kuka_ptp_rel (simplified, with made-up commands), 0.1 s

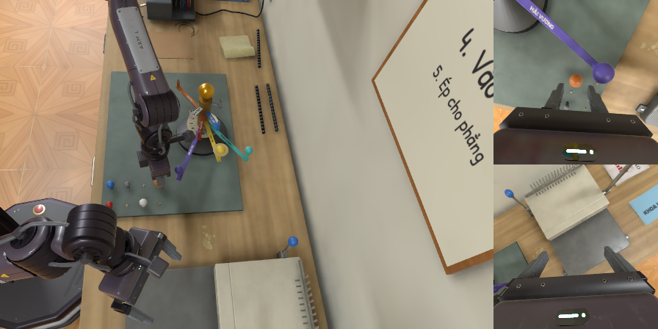R joints 20 7 -22 100 -1 -91 29, 596 -125 281, 48 -5 -88, -10 -99 0, 110. L joints 74 35 -111 82 -58 -10 -10, 470 191 86, 0 0 -100, 54 -84 0, 46. Torso joints 901. Base. Camera 672 -252 984, 3 52 -85, 96 22 16

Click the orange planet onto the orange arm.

R: PTP_REL {A1 0.08, A2 -0.06, A3 0.06, A4 0.06, A5 -0.02, A6 -0.16, A7 -0.05}
L: PTP_REL {A1 0.02, A2 -0.52, A3 -0.82, A4 -0.60, A5 0.75, A6 0.33, A7 0.06}
SET_torso({t1 -1.2})
